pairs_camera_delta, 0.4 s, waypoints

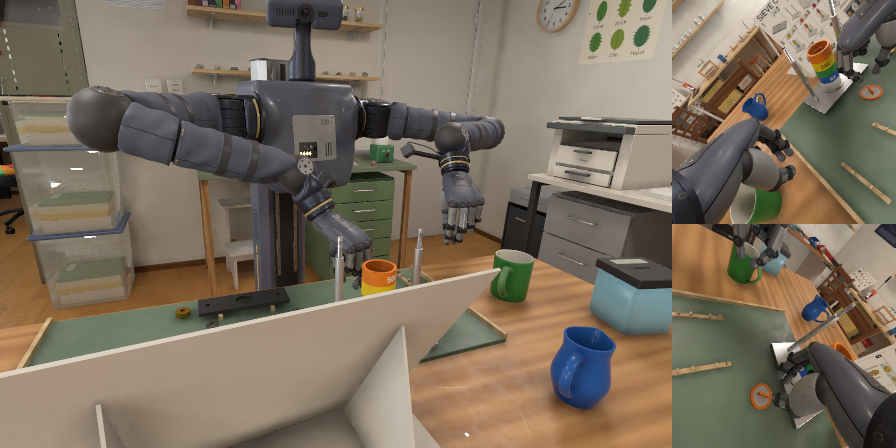R 27 105 730, -2 95 30, 91 14 -38, 16, tips 15 31 124, 24 62 125, 6 63 126, -10 40 67, -21 39 60. L 243 26 812, -2 95 30, -4 -30 95, 11, tips 15 -34 124, 24 -60 126, 6 -60 126, -10 -40 66, -21 -39 59. Base. Camera 411, 2 -95 -31

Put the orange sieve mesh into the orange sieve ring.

R: position x=-6 y=+52 z=+17 rotation rx=+0.3 ry=-8.1 rz=-2.5 grip=+1 thumb thumb_x=+0 thumb_y=+0 thumb_z=+0 index index_x=+0 index_y=+0 index_z=+0 middle middle_x=+0 middle_y=+0 middle_z=+0 ring ring_x=+0 ring_y=+0 ring_z=+0 little little_x=+0 little_y=+0 little_z=+0 | L: position x=+0 y=+1 z=+0 thumb thumb_x=+0 thumb_y=+0 thumb_z=+0 middle middle_x=+0 middle_y=+0 middle_z=+0 ring ring_x=+0 ring_y=+0 ring_z=+0 little little_x=+0 little_y=+0 little_z=+0 | base forward=+0 left=+0 turn_left=+0.0
